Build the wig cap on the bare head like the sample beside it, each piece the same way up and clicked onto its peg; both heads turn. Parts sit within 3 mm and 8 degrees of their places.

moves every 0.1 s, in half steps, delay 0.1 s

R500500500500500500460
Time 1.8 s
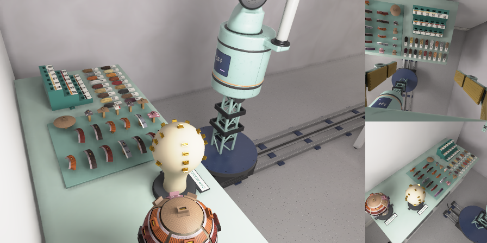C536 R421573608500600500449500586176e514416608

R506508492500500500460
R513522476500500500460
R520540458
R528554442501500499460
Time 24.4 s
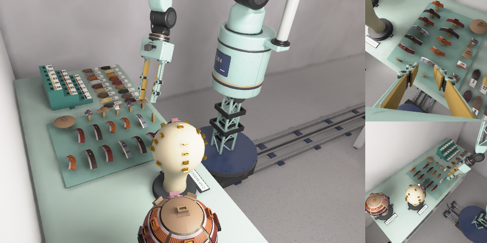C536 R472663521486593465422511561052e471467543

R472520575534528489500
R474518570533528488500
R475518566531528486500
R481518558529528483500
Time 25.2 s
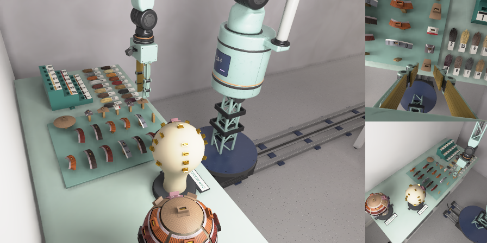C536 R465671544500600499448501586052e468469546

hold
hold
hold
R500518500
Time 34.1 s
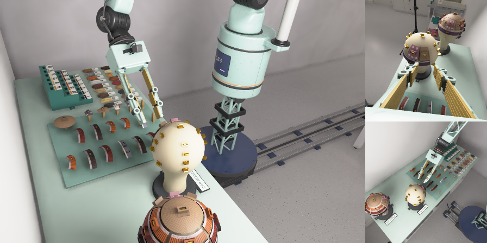C536 R481635444538572441415501447052e485466524

R463530550518536507500
R461532555520536509500
R460534556521534510500
R460532556523534509500
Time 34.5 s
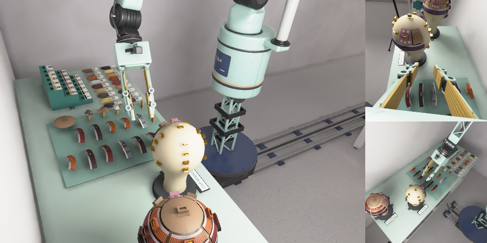C536 R473642456519580443404502471052e486462527

R457532556523534509500
R458532557523534509500
R458532560524536507500
R455530557524536507500
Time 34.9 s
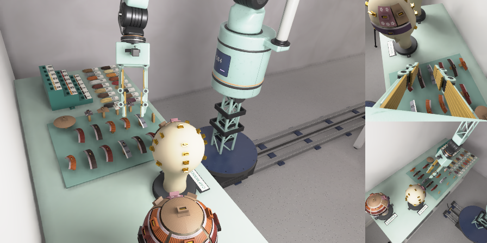C536 R464649468502588453400500496052e487461528

R454528559523534506500
R455528560524534505500
R453528560524536505500
R454524559525536503500
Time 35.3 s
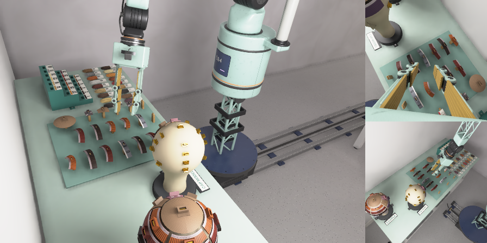C536 R454655481490594467402497521052e486461528

R453522557525534503500
R451520556524532502500
R453518549523530500500
R453512543520528497500
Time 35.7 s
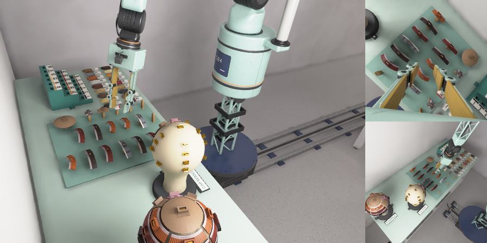C536 R445660494485598485410493543052e484464528

R454510542518528496500
R447510546518532493500
R446514550520534489500
R450516552517534486500
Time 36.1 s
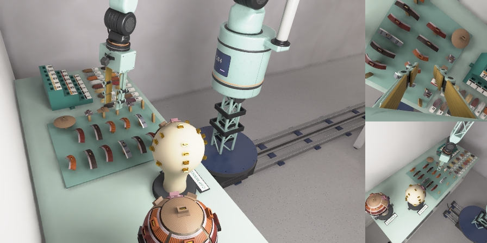C536 R436663505490599501421492561052e478469530

R453516549516534485500
R457516547512532483500
R461516540510532482500
R468516536507530479500
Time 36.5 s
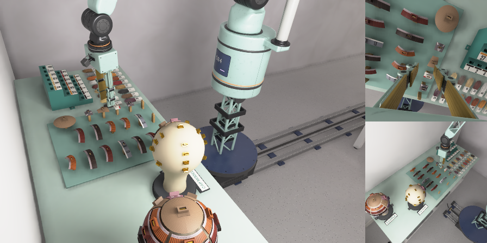C536 R427666515505599510438495578052e468477535

R476518527504526482500
R486522517502518487500
R493522507502508493500
R497514503500502497500
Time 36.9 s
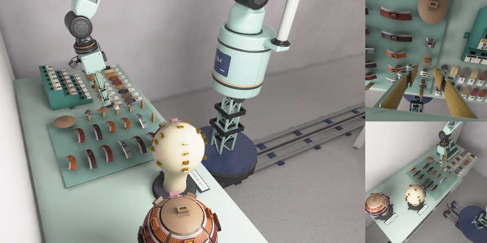C536 R424671519518598511449500586052e460486539

R497504500
hold
hold
hold
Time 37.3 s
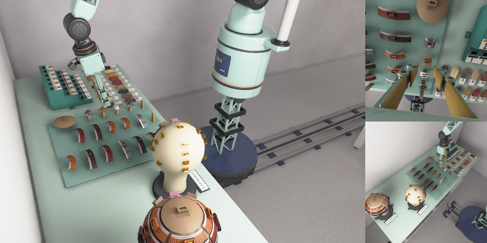C536 R423671519518598511449500586052e459486539

R501516501
R501534501
R500538503
R499528501500500500460
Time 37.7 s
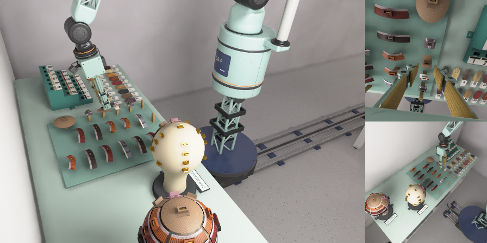C536 R423677519518598511449500586052e457490538

R500516500500500500460
R500510500500500500460
R500504500499500501460
R500500500499500501471
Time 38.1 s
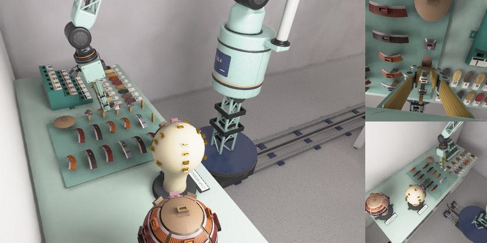C536 R423679520518598511449500586022e457492537

hold
hold
R500500500
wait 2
R500478500
R506456494500498503500
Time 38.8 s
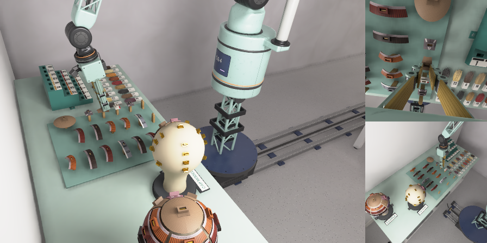C536 R423679519518598510449500586022e457491538

R529442478496492510500
R553444457493486515500
R571446444490484518500
R579450440491484517500
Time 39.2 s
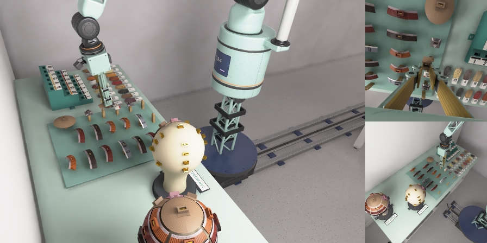C536 R431667513508599507443499582022e470475534

R580454439488484514500
R580458439489484511500
R581458440487486510500
R581460440487486510500
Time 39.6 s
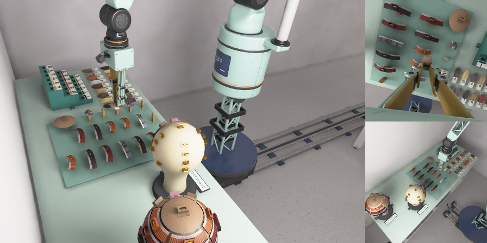C536 R448658500495600499434498575022e487461527

R581460440487484510500
R581462440484484510500
R584462440484484510500
R584462440484486510500
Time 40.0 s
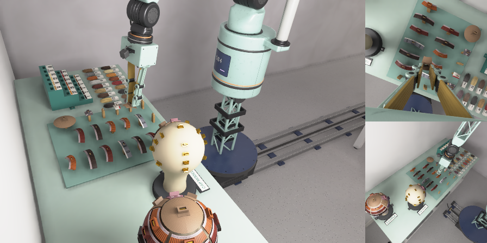C536 R466649488487598488426499567022e503452523

R587462435486486511500
R590464435484484510500
R587462438481484510500
R587462438480482508500
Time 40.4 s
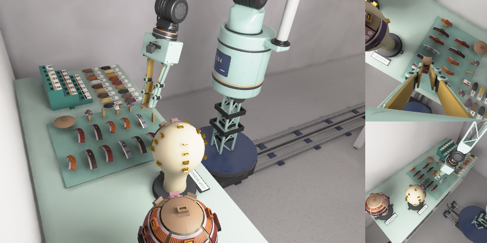C536 R484640475480595476419498559022e519445518

R586464436480480508500
R584462438479480507500
R586464436477480505500
R584466435477480505500
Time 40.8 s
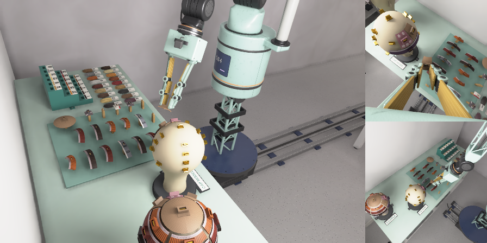C536 R502632462477589460412499548022e534440514

R579470432476480507500
R570478434476480507500
R540498444482484504500
R512514458489492503500
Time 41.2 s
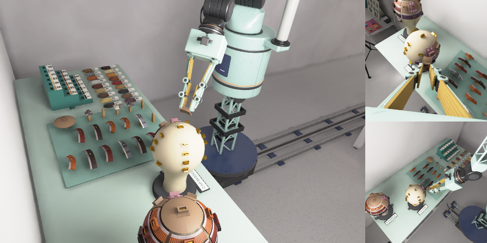C536 R518626449478581445407499536022e543442508

R498516475494496500500
hold
hold
hold
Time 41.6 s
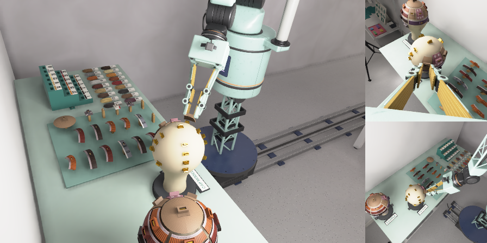C536 R518629445479578442406499534022e541445505

R497508494
R494512489499500499500
R493514484
R495514486
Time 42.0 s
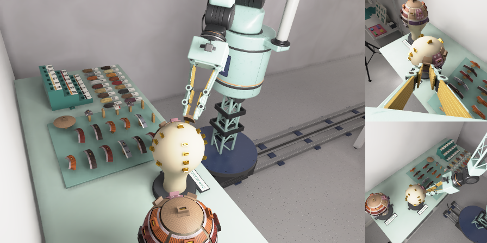C536 R518630443479578441406500534022e540447503

R495514486
R493516484
R495518483
R493522482
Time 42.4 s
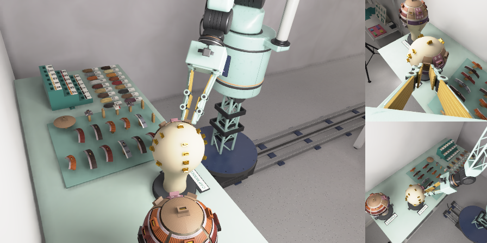C536 R517632441479578441406500534022e539449501

R493524479
hold
hold
R497510491
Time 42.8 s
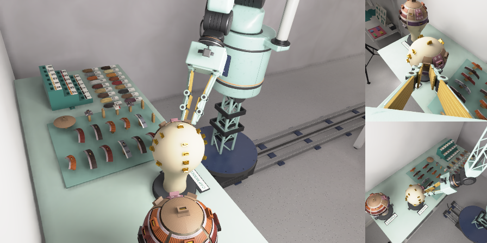C536 R517632441479577441406500534022e539450501

R500500500
R500498503
hold
hold
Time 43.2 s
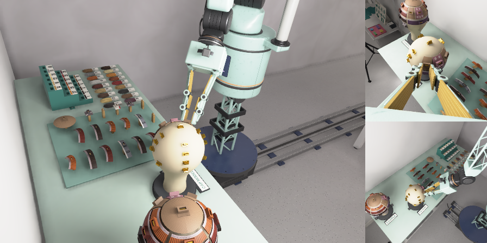C536 R517632441479578442406500534022e539449502

R500500500500500500516
R500502500
hold
hold
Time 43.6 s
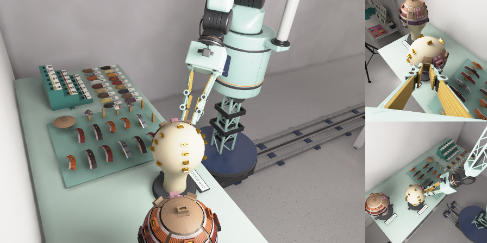C536 R517632441479578441406500534032e539449502

hold
hold
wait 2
R500490514503502500500
R492484532506504497500
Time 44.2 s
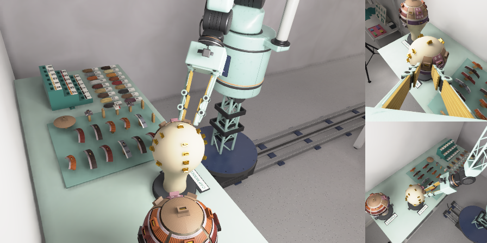C536 R517633441479578442406500534038e540448502

R468488553514510495500
R440504564523516489514
R421516565527518488500
R410522565527518488500
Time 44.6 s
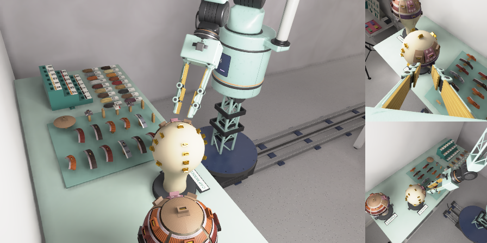C536 R508631452479585452409501542038e534443512

R406528561526518489500
R404530557524520490500
R405530554523520489500
R405532554521518490500
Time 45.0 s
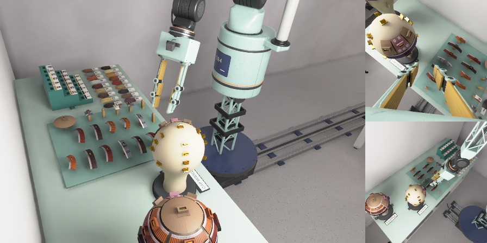C536 R489637465482594470415501553052e520445517

R402532554521516490500
R403532552520516489500
R399532554517516486500
R393530559516518487500
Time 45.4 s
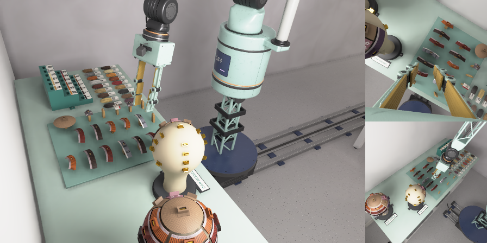C536 R469644475488598486422500563052e505452521

R403532555517516489500
R407534554517514489500
R403534555516516490500
R406534552514516489500
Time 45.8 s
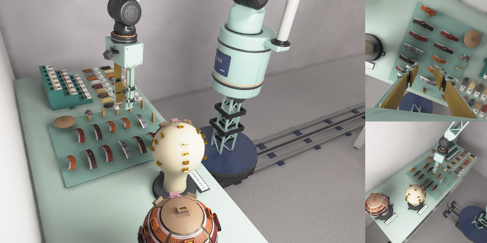C536 R448651487499600498430501571052e487462525

R409534552514514489500
R407536554514514489500
R410538554513514487500
R412540553514516486500
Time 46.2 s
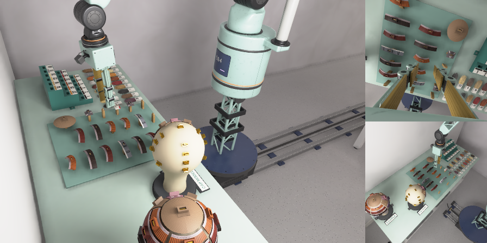C536 R428658499510599507438501579052e470477531

R414544553513516485500
R423546547513514485500
R446546533510510490500
R471542517506506494500
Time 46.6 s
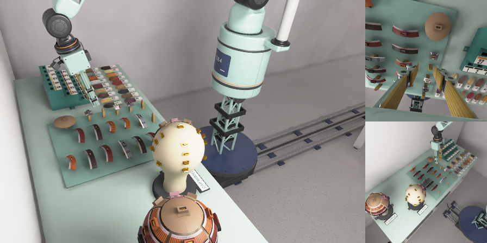C536 R411666509525596514447501585052e455497535

R491526506
hold
R501500499501500504500
hold
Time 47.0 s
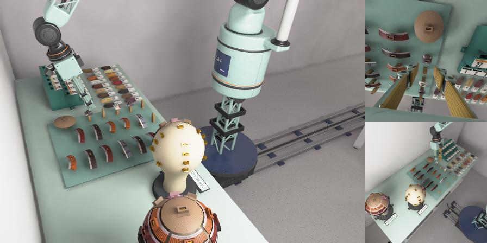C536 R409671511527595515449501586052e453501535

hold
R500516500500500500500
R499532499
R499540499
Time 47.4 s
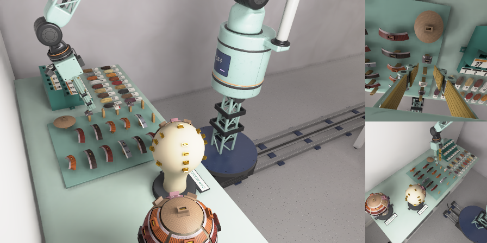C536 R409673511527595516449500586052e453504534

R499528499500500500460
R500516500499500501460
R500510500499500501460
R501502501499500501462
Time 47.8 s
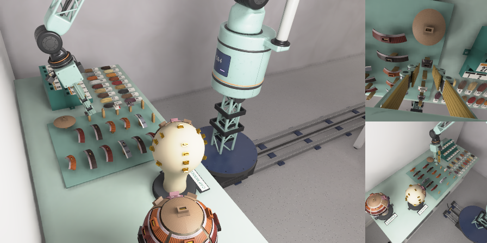C536 R408679510527595516449500586030e451507534

R500502500
hold
hold
hold
hold
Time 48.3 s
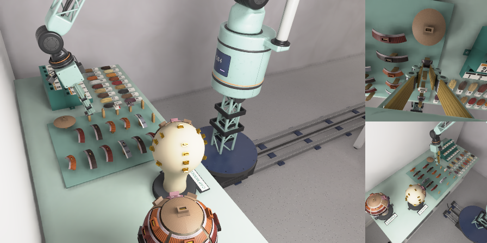C536 R409679510526595516449500586022e451507534

R501480499
R511460494499500504500
R540454478490502515500
R571464461483504522500
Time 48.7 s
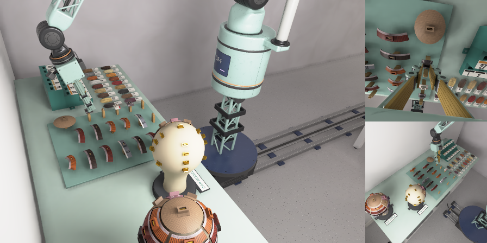C536 R412673509522597512450501586022e456497534

R593472452480502525500
R598474449481502524500
R600480448484502521500
R600482448484502518500
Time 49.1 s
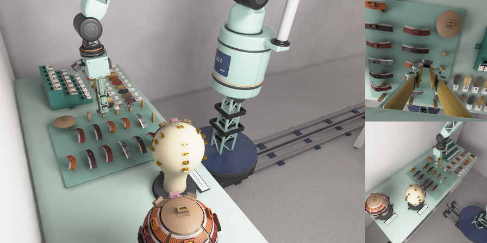C536 R432668498502600499451502587022e472477529

R601484449486502517500
R601484452487502518500
R601486449487500518500
R603488448488500520500
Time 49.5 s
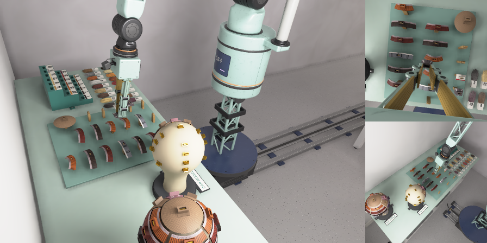C536 R454664487487598488451504587022e488467519

R601486449490502521500
R604484446490500521500
R600490453490500521500
R595490455488498522500
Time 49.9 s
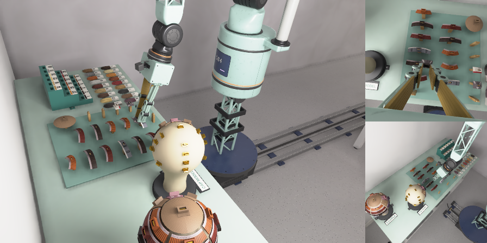C536 R476661477470593481452503587022e508465503

R591492459488498522500
R588494462488498522500
R584496463490498521500
R580496464490498524500
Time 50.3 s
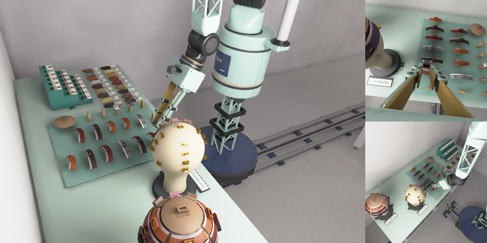C536 R495660469456585473450502587022e530469487

R578496466490496524500
R578496466488496525500
R577498467487496527500
R577500467484494527500
